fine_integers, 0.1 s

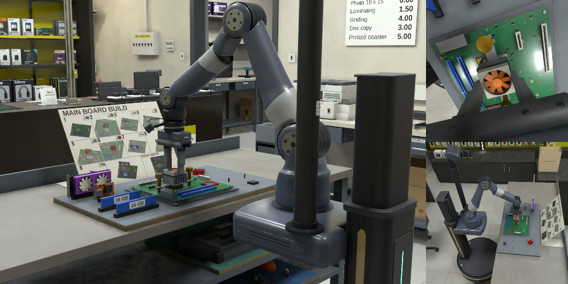R 495 76 97, 0 0 -100, 100 0 0, 49. Base. Camera -766 1138 469, 71 -69 -17, -70 -72 0
49463,7619,9730,-22161,-22213,2,4857,0,0,0

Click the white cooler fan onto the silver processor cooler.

49374,7596,8725,-22171,-22226,48,3883,0,-4,-1
